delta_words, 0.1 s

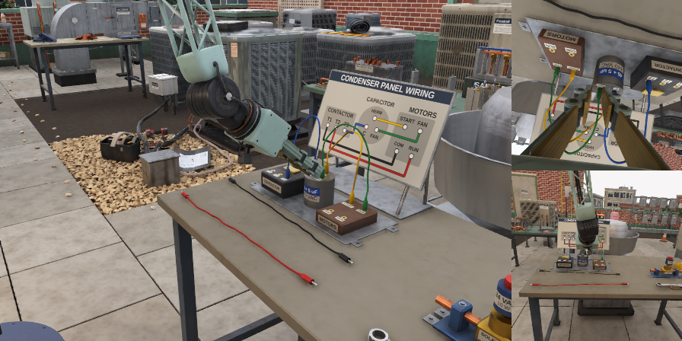R 134 408 1058, 66 62 42, -58 6 81, 21. Base. Camera 535, 0 36 93, 100 1 0

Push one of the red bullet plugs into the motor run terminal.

R left 12 up 5 near 29 tipnear 8 ccw 4 tipleft 2 open 11 B500500500
